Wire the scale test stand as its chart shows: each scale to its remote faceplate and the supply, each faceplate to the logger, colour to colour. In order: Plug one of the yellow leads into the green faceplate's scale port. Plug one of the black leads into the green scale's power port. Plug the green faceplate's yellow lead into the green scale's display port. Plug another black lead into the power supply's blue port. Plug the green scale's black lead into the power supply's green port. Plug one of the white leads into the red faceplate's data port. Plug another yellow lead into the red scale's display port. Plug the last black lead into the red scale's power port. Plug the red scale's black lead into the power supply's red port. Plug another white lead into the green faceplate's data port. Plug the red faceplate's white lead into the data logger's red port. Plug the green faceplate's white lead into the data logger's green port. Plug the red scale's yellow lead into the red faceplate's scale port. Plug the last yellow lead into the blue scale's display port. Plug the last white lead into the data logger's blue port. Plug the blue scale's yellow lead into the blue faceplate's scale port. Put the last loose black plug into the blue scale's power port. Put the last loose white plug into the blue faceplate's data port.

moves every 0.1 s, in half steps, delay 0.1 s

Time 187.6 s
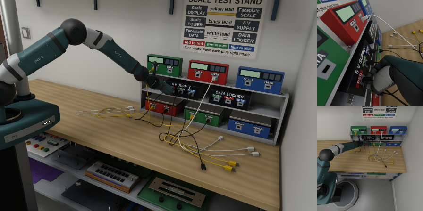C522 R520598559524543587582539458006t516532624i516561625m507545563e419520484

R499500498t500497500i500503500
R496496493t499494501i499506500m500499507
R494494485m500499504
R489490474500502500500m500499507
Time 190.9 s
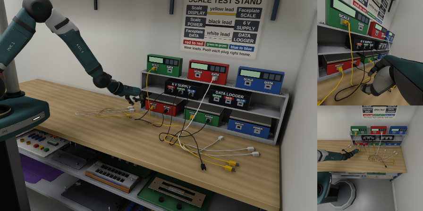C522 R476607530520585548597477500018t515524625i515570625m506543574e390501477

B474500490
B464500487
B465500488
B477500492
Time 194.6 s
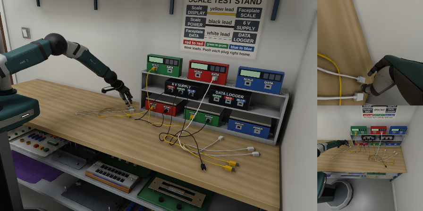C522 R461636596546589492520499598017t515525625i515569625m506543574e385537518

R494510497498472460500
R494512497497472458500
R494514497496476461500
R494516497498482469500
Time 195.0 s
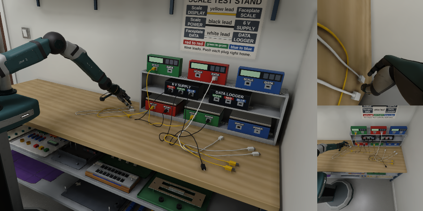C522 R460637596570571502499498600016t516525625i515569625m506543574e384537519

R496518498498490480500
R499518498499496491500
R500516500500498496500
R500510500t500506500i500495500
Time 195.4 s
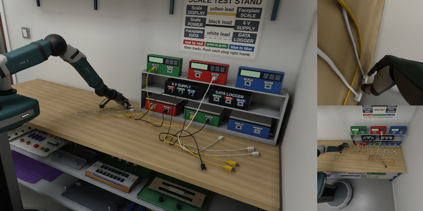C522 R460641596578562507492500600016t516525625i515569625m506543574e385540520

hold
Ri500495500
Rt500505500i500495500
Rt500505500i500495500
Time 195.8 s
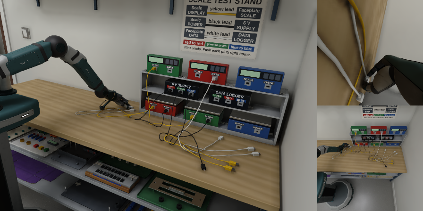C522 R460642596579561507491500600009t515530625i515564626m506543574e385540520

Rt500505500i500495500
Rt500501499i500498499
Rt500506498i501493498m500500499
Rt501512496i502488496m500500497
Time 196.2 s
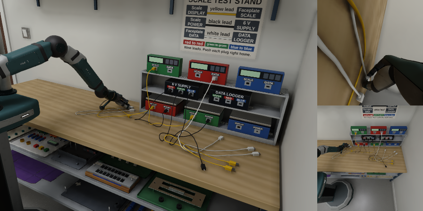C522 R460642596579561507491500600005t515533625i515561626m506544574e385540520

Rt501515495i502486495
Rm500500497
Rt501514495i502486495m500500497
Rm500500497
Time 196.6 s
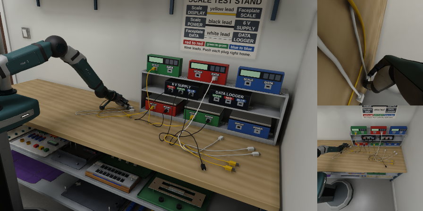C522 R460642596579561507491500600003t515534624i516560625m506544571e385540520

Rm500500497
hold
R500498500m500500497
R500490500
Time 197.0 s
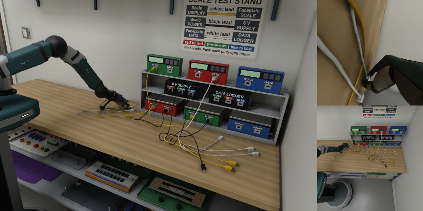C522 R460642596579561507491500600003t515534624i516560625m506544567e385540520

R499480498503502501500
R494470494510506506500m500500497
R492462486520514511500
R486460476535522521500
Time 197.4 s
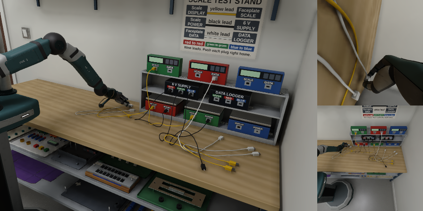C522 R459636595576564508497492600003t515534624i516560625m506544564e384535518

R484464468548528527500m500501498
R481470463558530531500
R480472461560530532500
R481472460561528534500
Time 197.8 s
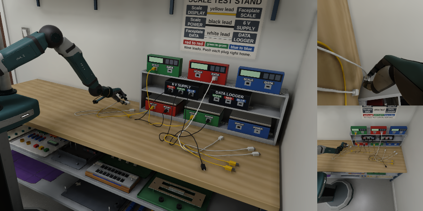C522 R454629588563574521524455586003t515534624i516560625m506545562e383528514

R482474457563526533500
R487474450565524532500
R494472441565522532500
R503470433565522532500
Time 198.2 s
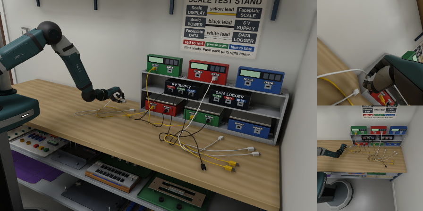C522 R450623578551572547551431551003t515534624i516560625m506545562e384524510

R510472425566522531500
R512472421567520528500
R514472420568516525500
R515472422570514524500
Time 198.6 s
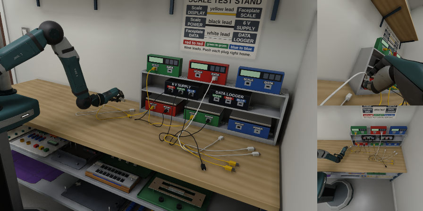C522 R452615563545552572571430506003t515534624i516560625m506545562e389525505

R518472423569510523500
R528466428569508520500
R544458435571506519500
R559450443570502517500
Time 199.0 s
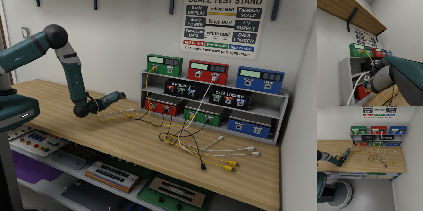C522 R457606549544517588581450469003t515534624i516560625m506545562e395528499

R569444448569500515500
R573440451567496512500
R576438451568492509500
R577438453565490509500
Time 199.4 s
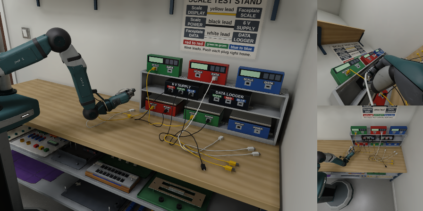C522 R473591539541474587586479453003t515534624i516560625m506545562e400531493

R579440457562488508500
R583448475550488506500
R588458495536490502500
R593470518520494502500
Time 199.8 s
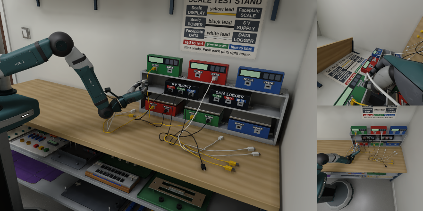C522 R490579534535444576591499458003t515534624i516560625m506545562e404535490

R595480533
R585486539501500502500
R571492539498498501500
R558500536
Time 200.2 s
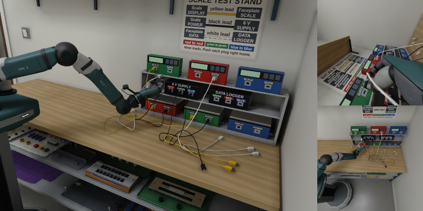C522 R508575542533441574592501460003t515534624i516560625m506545562e407546492

R544504532
R536504530498498501500
R530504529
R524504521
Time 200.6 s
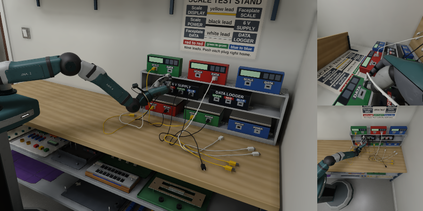C522 R516576549532441574592501461003t515534624i516560625m506545562e409556494

R514504513
R506502506
R501502502499500503500
hold
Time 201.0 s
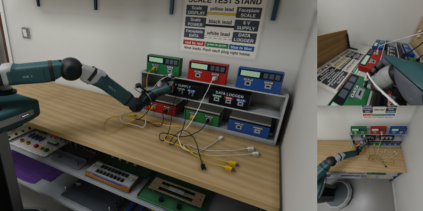C522 R518576551532442575592501461003t515534624i516560625m506545562e409559495

R500500500
hold
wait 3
R494492510497500499500
R486486520496498500500
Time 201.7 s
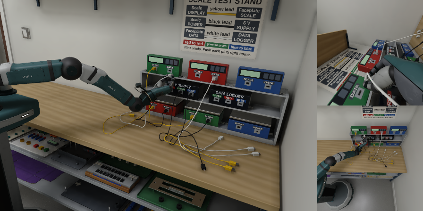C522 R518576551532443575592501461003t515534624i516560625m506545562e409558495

R482482524
R483482526498496501500
R489490518
R496494509
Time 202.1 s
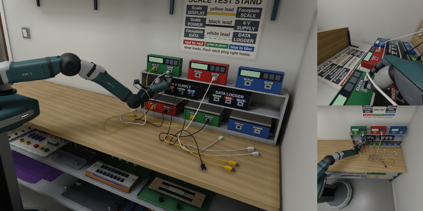C522 R515573556531444577593501463003t515534624i516560625m506545562e407553497

R500500504
R503500505
R503500505
R503498505500500500500
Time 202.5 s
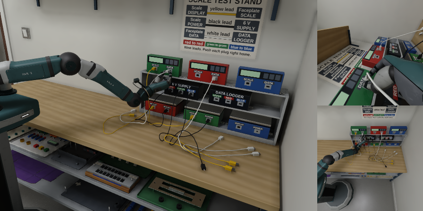C522 R515573557531444577593501464003t515534624i516560625m506545562e407555497

R503500505
R503500505
R503500505
hold
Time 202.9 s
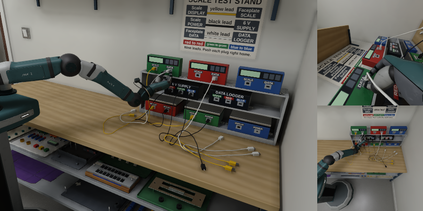C522 R516573558531444577593501464003t515534624i516560625m506545562e407556497

R502500503
hold
hold
R502500503491504501500t501517495i503483494m500500501
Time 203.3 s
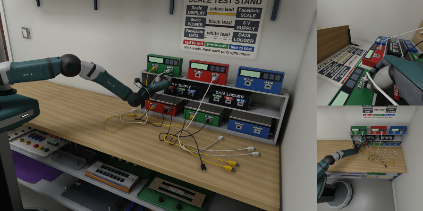C522 R516573558531444577593501464003t516534624i516560625m506545562e407556497

R500500504483506503500t503525490i505475489
R500498504480508502500t502527489i505474488
R501498506480506502500
R503498505488504503500
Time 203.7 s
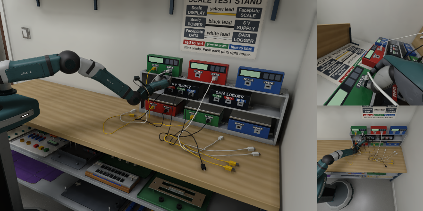C522 R516573559535454582591497460002t516535624i516560625m506545563e406550497

R503500505
R505502509
R504502511
R504500514
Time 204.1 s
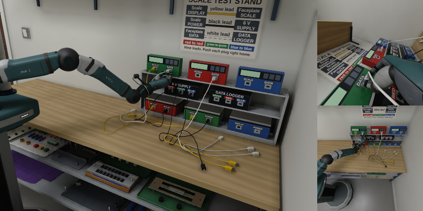C522 R516573559536457583591497459002t517535624i516560625m506545563e406550497

R505500516
R506500515500498500500
R504500514
R504500514
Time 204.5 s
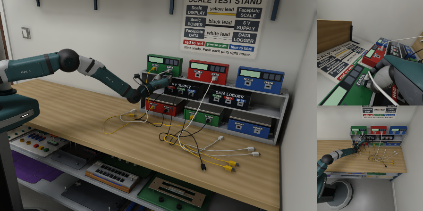C522 R517573560535456583591497459002t517535624i516560625m506545563e406551497

hold
hold
R505500509498500501500t501523491i504476490
R503500505t500511496i502489496m500500503
R503498505t498496500i499503500m500497507
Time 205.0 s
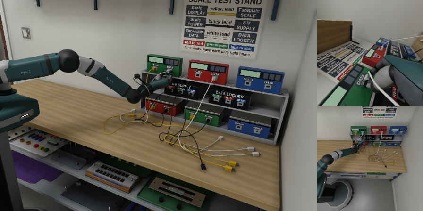C522 R517573560536457583591497459002t518535624i517560625m506545563e406551497

Rt497490500i498508500m500497509
Rt497489501i498509500m500500504
Ri499508500m500500502
R498502489500502500500m500500502
